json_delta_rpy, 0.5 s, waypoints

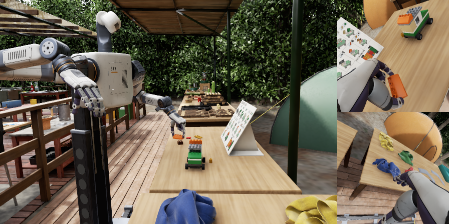R 359 -450 357, 0 0 -100, 100 0 0, 96, tips 15 -12 123, 21 106 124, 4 106 125, -13 107 122, -28 104 102. L 290 329 92, 0 0 -100, -99 12 0, 39, tips 15 -9 125, 15 -82 125, 6 -45 63, -10 -43 56, -22 -42 50. Base. Camera 967 -1036 468, -47 87 -15, 88 47 -4

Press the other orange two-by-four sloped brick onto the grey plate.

{"right": {"position": {"x": 0.4, "y": -0.3, "z": -0.5}}, "left": {"position": {"x": 140.0, "y": -132.0, "z": 68.0}, "rotation": {"roll": 0.0, "pitch": 0.0, "yaw": 20.1}, "grip": 0.25, "thumb": {"thumb_x": 1.1, "thumb_y": -21.4, "thumb_z": -2.1}, "index": {"index_x": 1.8, "index_y": 20.8, "index_z": -3.0}, "middle": {"middle_x": 0.0, "middle_y": -0.1, "middle_z": 0.0}, "ring": {"ring_x": -0.1, "ring_y": -0.3, "ring_z": -0.1}, "little": {"little_x": 0.4, "little_y": 0.0, "little_z": 0.0}}, "base": {"forward": -0.1, "left": 0.1, "turn_left": 0.0}}
